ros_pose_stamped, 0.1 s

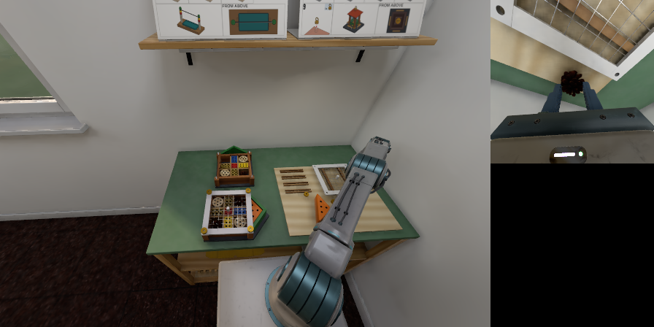R 599 -561 54, 17 -24 -96, 83 55 1, 38. Base. Camera 4 144 772, 69 -5 -72, -7 -100 0
pose: {position: {x: 0.5988, y: -0.5612, z: 0.0540}, orientation: {x: 0.468, y: 0.872, z: -0.065, w: 0.130}}
gripper: {position: 0.0375}
base: {forward: 0.0000, left: 0.0000, turn_left: 0.000}

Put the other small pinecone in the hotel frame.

pose: {position: {x: 0.5989, y: -0.5614, z: 0.0638}, orientation: {x: 0.468, y: 0.872, z: -0.065, w: 0.130}}
gripper: {position: 0.0278}
base: {forward: 0.0002, left: 0.0000, turn_left: 0.000}
